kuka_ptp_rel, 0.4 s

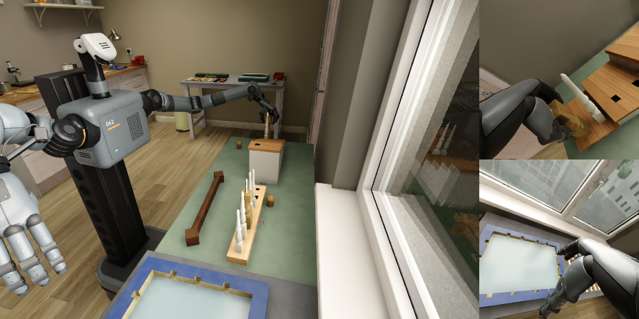R joints 43 134 -41 111 108 -55 34, 471 -547 383, 1 0 -100, 91 -42 0, 96, tips 17 -13 122, 29 106 123, 6 107 125, -18 107 121. L joints 18 67 9 70 68 -70 -12, 561 657 171, 1 0 -100, -100 -8 -1, 47, tips 17 -14 123, 26 -77 124, 6 -78 124, -13 -42 60. Torso joints 574. Base. Camera 872 -682 703, -30 81 -50, 94 34 -2

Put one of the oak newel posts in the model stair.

R: PTP_REL {A1 0.14, A2 0.18, A3 -0.36, A4 -0.01, A5 0.24, A6 0.23, A7 -0.28}
L: PTP_REL {A1 1.74, A2 2.26, A3 0.78, A4 0.79, A5 0.82, A6 -3.25, A7 1.11}
L: GRIP(48.1)
L: SET_thumb({thumb_x 0.0, thumb_y -1.2, thumb_z 0.1})
L: SET_ring({ring_x 0.3, ring_y 1.5, ring_z 5.4})
